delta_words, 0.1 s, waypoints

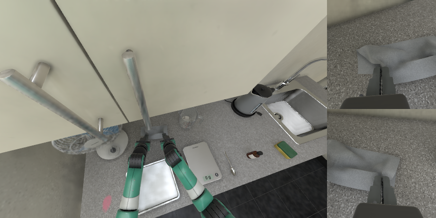R 5 708 240, -16 72 67, 97 0 24, 2. L -112 709 232, 3 72 70, 100 -1 -4, 2. Base. Camera 760, 0 85 53, 100 0 0

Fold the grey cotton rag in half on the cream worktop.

R left 10 down 10 away 10 close 2 L left 10 down 10 away 20 close 2 B500500500
